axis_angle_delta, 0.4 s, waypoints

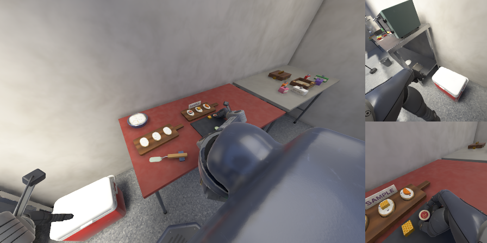R 340 -784 22, 70 11 -71, 16 -99 1, 16, tips 15 25 124, 15 68 125, 6 44 69, -10 41 61, -22 40 56. L 433 130 173, 18 -21 -96, -73 -68 1, 96, tips 15 12 123, 21 -106 124, 4 -106 125, -13 -107 122, -28 -104 102. Base. Head -51 43. Camera 85 -66 622, 46 -57 -68, -78 -63 0

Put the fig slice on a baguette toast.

right position: 0.3 1.0 2.6; rotation: 0.05 0.04 1.00 1.0; gripper: 0.1; thumb: 0.0 0.4 -0.1; index: 0.0 -0.4 -0.1; middle: 0.0 0.0 0.1; ring: 0.0 0.0 0.1; little: 0.0 0.0 0.0
left position: 0.0 0.0 0.0
base: 0.0 0.0 0.0
